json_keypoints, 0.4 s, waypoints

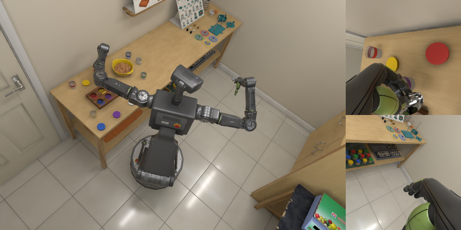R 344 -430 296, 0 0 -100, 100 0 0, 96, tips 15 -12 123, 21 106 124, 4 106 125, -13 107 122, -28 104 102. L 350 617 89, -15 -40 -91, 33 -88 33, 0, tips 15 -42 124, 24 -53 125, 5 -52 126, -10 -42 56, -22 -42 51. Base. Camera -856 83 1551, 55 -6 -83, 17 -97 18
{"right": {"points": [344.0, -429.6, 416.4, 285.9, -429.6, 296.4, 401.9, -429.6, 296.4], "thumb": [14.9, -12.1, 123.1], "index": [21.1, 105.7, 124.2], "middle": [3.9, 106.3, 125.3], "ring": [-12.6, 106.7, 121.6], "little": [-28.2, 104.4, 102.2]}, "left": {"points": [367.2, 664.0, 198.2, 353.1, 607.8, 92.7, 346.4, 625.4, 86.1], "thumb": [15.2, -42.5, 123.8], "index": [24.4, -53.1, 124.6], "middle": [5.2, -52.0, 125.5], "ring": [-9.9, -42.1, 56.1], "little": [-21.8, -41.8, 51.2]}, "base": [0.0, 0.0, 0.000]}

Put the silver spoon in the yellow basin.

{"right": {"points": [345.2, -430.3, 415.8, 287.0, -430.2, 295.9, 403.0, -430.2, 295.7], "thumb": [14.9, -12.0, 123.1]}, "left": {"points": [512.9, 564.1, 186.1, 474.3, 499.7, 91.9, 473.6, 517.2, 82.4], "thumb": [18.1, -71.5, 108.8], "index": [20.0, -39.4, 118.5], "middle": [4.9, -35.9, 115.5], "ring": [-10.0, -42.4, 55.8], "little": [-21.3, -41.4, 51.5]}}
